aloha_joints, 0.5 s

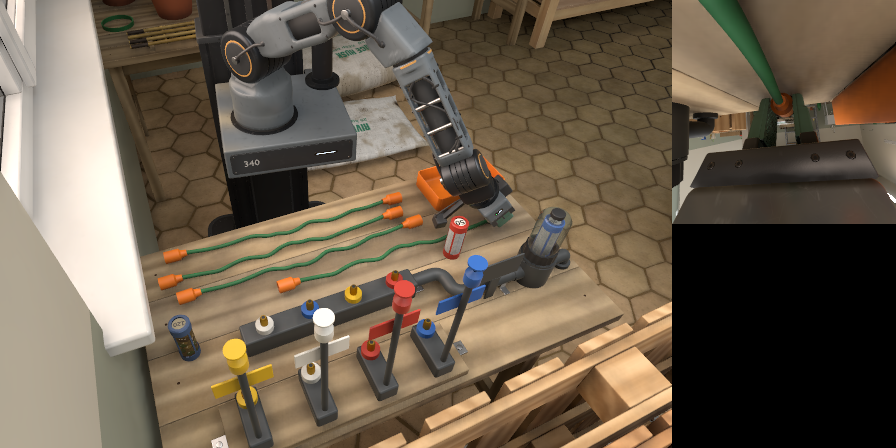R joints -39 52 90 67 35 64, 433 437 24, -9 62 -78, -99 -16 -2, 23. Torso joints 464. Base. Camera 1049 -69 752, -66 17 -73, 23 97 1
[-0.688, 0.904, 1.570, 1.163, 0.618, 1.123, 0.24, 0.464, 0.000, 0.000, 0.000]

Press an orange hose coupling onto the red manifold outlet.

[-0.702, 0.799, 1.620, 0.986, 0.609, 1.249, 0.00, 0.464, 0.000, 0.000, 0.000]
